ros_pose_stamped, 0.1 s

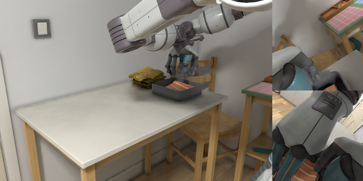R 587 -459 113, 1 -1 -100, 12 99 0, 35, tips 21 31 153, 30 86 155, 5 86 154. L 500 -448 116, 1 0 -100, 11 99 0, 35, tips 21 -30 153, 30 -85 155, 6 -85 154. Camera -117 753 439, 61 -73 -30, -77 -64 0
right_pose: {position: {x: 0.5874, y: -0.4586, z: 0.1133}, orientation: {x: 0.058, y: 0.998, z: -0.003, w: 0.003}}
right_gripper: {position: 0.0346}
right_thumb: {thumb_x: 0.0213, thumb_y: 0.0307, thumb_z: 0.1533}
right_index: {index_x: 0.0297, index_y: 0.0857, index_z: 0.1545}
right_middle: {middle_x: 0.0054, middle_y: 0.0857, middle_z: 0.1544}
left_pose: {position: {x: 0.5002, y: -0.4476, z: 0.1157}, orientation: {x: 0.056, y: 0.998, z: -0.001, w: 0.005}}
left_gripper: {position: 0.0345}
left_thumb: {thumb_x: 0.0214, thumb_y: -0.0304, thumb_z: 0.1530}
left_index: {index_x: 0.0299, index_y: -0.0853, index_z: 0.1546}
left_middle: {middle_x: 0.0057, middle_y: -0.0852, middle_z: 0.1544}

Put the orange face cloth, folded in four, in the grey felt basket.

right_pose: {position: {x: 0.5914, y: -0.4541, z: 0.1333}, orientation: {x: 0.058, y: 0.998, z: -0.002, w: 0.002}}
right_gripper: {position: 0.0381}
right_thumb: {thumb_x: 0.0214, thumb_y: 0.0283, thumb_z: 0.1533}
right_index: {index_x: 0.0297, index_y: 0.0871, index_z: 0.1545}
right_middle: {middle_x: 0.0054, middle_y: 0.0871, middle_z: 0.1544}
left_pose: {position: {x: 0.5001, y: -0.4412, z: 0.1357}, orientation: {x: 0.056, y: 0.998, z: -0.001, w: 0.003}}
left_gripper: {position: 0.0372}
left_thumb: {thumb_x: 0.0209, thumb_y: -0.0292, thumb_z: 0.1530}
left_index: {index_x: 0.0299, index_y: -0.0868, index_z: 0.1547}
left_middle: {middle_x: 0.0060, middle_y: -0.0869, middle_z: 0.1544}
